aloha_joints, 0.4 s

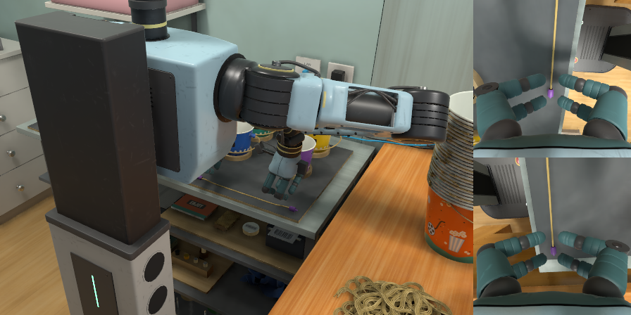R joints 77 57 -110 131 -116 68 -98, 318 -159 43, 1 8 -100, 100 -5 0, 15, tips 19 -16 109, 19 15 109, -19 15 109, -19 -15 109. L joints 80 34 -112 123 -113 68 -83, 317 62 42, 1 -8 -100, -100 -6 0, 15, tips 19 16 109, 19 -15 109, -19 -16 109, -19 16 109. Torso joints 647. Base. Camera -574 -552 707, 75 44 -50, 51 -86 1
[1.404, 0.599, -1.948, 2.151, -1.979, 1.181, -1.441, 0.13, 0.019, 0.016, 0.109, 0.019, -0.015, 0.109, -0.019, -0.016, 0.109, -0.019, 0.016, 0.109, 1.344, 1.002, -1.912, 2.284, -2.020, 1.179, -1.716, 0.13, 0.019, -0.016, 0.109, 0.019, 0.015, 0.109, -0.019, 0.015, 0.109, -0.019, -0.015, 0.109, 0.647, 0.000, 0.000, 0.000]

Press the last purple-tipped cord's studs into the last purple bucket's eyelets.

[1.381, 0.589, -1.973, 2.119, -2.004, 1.151, -1.499, 0.14, 0.019, 0.015, 0.109, 0.019, -0.015, 0.109, -0.019, -0.016, 0.109, -0.019, 0.016, 0.109, 1.320, 0.985, -1.930, 2.248, -2.042, 1.149, -1.774, 0.13, 0.019, -0.016, 0.109, 0.019, 0.016, 0.109, -0.019, 0.015, 0.109, -0.019, -0.015, 0.109, 0.647, 0.000, 0.000, 0.000]
